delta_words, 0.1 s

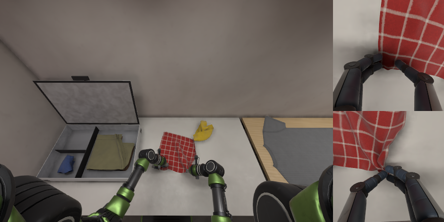R 178 917 201, 0 98 17, 100 0 0, 0, tips 0 -11 145, 12 1 146, -12 1 146. L -45 962 245, 0 100 0, 100 0 -3, 27, tips 0 23 145, 12 -22 147, -12 -21 147. Base. Head 0 52. Camera 979, 0 79 62, 100 0 0

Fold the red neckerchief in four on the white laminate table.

R right 0t500512495i500491496m500492496 L left 1 down 3 near 1 open 1t500500500i500500500m500500500 B500500500
